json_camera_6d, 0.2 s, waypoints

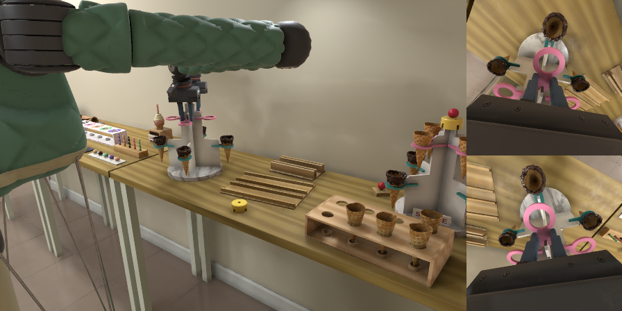R -176 -141 1369, 6 89 46, -99 0 14, 24. L -162 -181 1476, 2 98 20, 99 0 -13, 24. Base. Camera 555, -4 -94 -33
{"right": {"position": [-0.176, -0.141, 1.369], "rotation": [-0.126, 0.465, -0.877, -0.990, -0.004, 0.140], "gripper": 0.024}, "left": {"position": [-0.162, -0.181, 1.476], "rotation": [0.132, -0.206, 0.970, 0.991, 0.005, -0.134], "gripper": 0.024}, "base": [0.000, 0.000, 0.000]}

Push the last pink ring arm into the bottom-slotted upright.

{"right": {"position": [-0.176, -0.142, 1.375], "rotation": [-0.134, 0.471, -0.872, -0.989, -0.007, 0.148], "gripper": 0.000}, "left": {"position": [-0.162, -0.177, 1.469], "rotation": [0.141, -0.196, 0.970, 0.990, 0.007, -0.142], "gripper": 0.000}, "base": [0.000, 0.000, 0.000]}
